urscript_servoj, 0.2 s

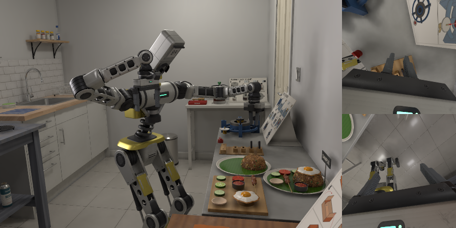R joints 142 69 -105 119 -56 111 -126, 300 -290 325, 0 0 -100, 0 -100 0, 110. L joints 67 66 -57 89 80 -102 106, 454 411 131, 0 0 -100, 100 -6 0, 25. Torso joints 373. Base. Camera 1213 -1162 534, -65 73 -19, 75 66 -4
servoj([2.4811, 1.2100, -1.8244, 2.0792, -0.9854, 1.9328, -2.2038]) # right
rq_move(0) # right
servoj([1.1775, 1.1509, -0.9993, 1.5568, 1.4023, -1.7719, 1.8511]) # left
rq_move(196) # left
set_torso([0.373])
set_base([0.000, 0.000, 0.0000])

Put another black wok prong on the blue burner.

servoj([1.1852, 1.0011, -1.0040, 1.5603, 1.3511, -1.7997, 2.2146]) # left
